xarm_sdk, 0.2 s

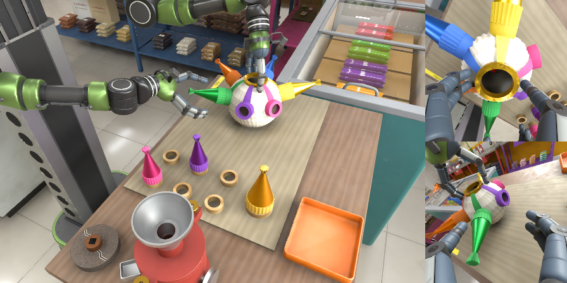R 481 120 153, 74 52 -43, 39 -85 -34, 101, tips 0 -60 146, 12 59 147, -12 59 146. L 597 257 167, 0 0 -100, 56 -83 0, 84, tips 0 51 146, 12 -51 146, -12 -50 147. Base. Camera 858 -540 688, -34 64 -69, 90 44 -3
right.set_servo_cartesian([480.6, 120.2, 153.3, -141.4, -56.6, -8.9])
right.set_gripper_position(683)
right.move_thumb(0.0, -59.6, 145.9)
right.move_index(11.5, 58.9, 146.6)
right.move_middle(-11.5, 58.7, 146.4)
left.set_servo_cartesian([597.0, 256.8, 166.7, -180.0, 0.2, 33.9])
left.set_gripper_position(569)
left.move_thumb(0.0, 51.2, 145.7)
left.move_index(11.5, -50.5, 146.5)
left.move_middle(-11.5, -50.1, 146.7)
base.move(0.0, 0.0, 0.0)

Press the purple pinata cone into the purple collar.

right.set_servo_cartesian([504.6, 78.8, 172.9, -150.1, -46.8, 0.5])
right.set_gripper_position(685)
right.move_thumb(0.0, -60.3, 145.7)
right.move_index(11.5, 59.6, 146.4)
right.move_middle(-11.5, 59.3, 146.3)
left.set_servo_cartesian([597.4, 256.7, 166.9, -179.9, -0.2, 58.4])
left.set_gripper_position(565)
left.move_thumb(0.0, 50.9, 145.8)
left.move_index(11.5, -50.4, 146.5)
left.move_middle(-11.5, -49.7, 146.8)
base.move(-0.1, 0.0, 0.0)
